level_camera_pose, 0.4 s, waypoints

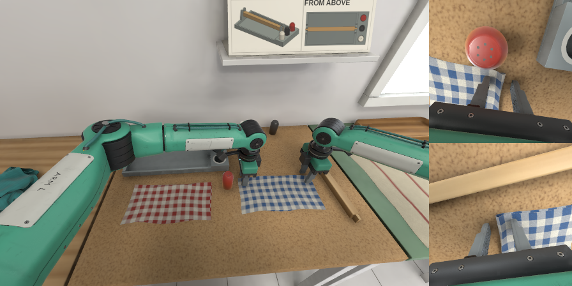R 345 547 424, 0 100 0, 5 0 -100, 36. L 108 547 412, 0 100 0, -5 0 100, 36. Base. Head -5 42. Camera 561, 0 67 74, 100 0 0
R586637356500600500505500400036 L527637353500600500495500600036 B500500500 E500500

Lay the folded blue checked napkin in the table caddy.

R586636356500600500505500400036 L527636353500600500495500600036 E499500
